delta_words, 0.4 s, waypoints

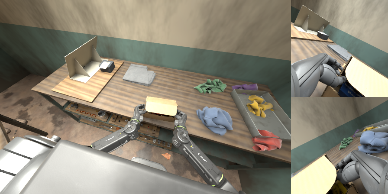R 204 580 319, -35 38 86, 92 0 38, 3, tips 13 30 104, 19 47 107, 4 44 105, -11 43 102, -21 41 91. L 1 575 344, 74 38 55, 60 0 -80, 16, tips 13 -27 105, 18 -58 107, 3 -53 106, -11 -54 102, -19 -46 91. Base. Head 15 53. Camera 1488, 0 80 61, 100 0 0

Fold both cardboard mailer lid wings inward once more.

R left 2 down 2 near 1 ccw 1 close 3t500511496i498486495m500498499r500500500l497499500 L left 54 up 32 near 36 cw 5 open 39t499521500i499483498m500479500r500480500l496474501 B500500500
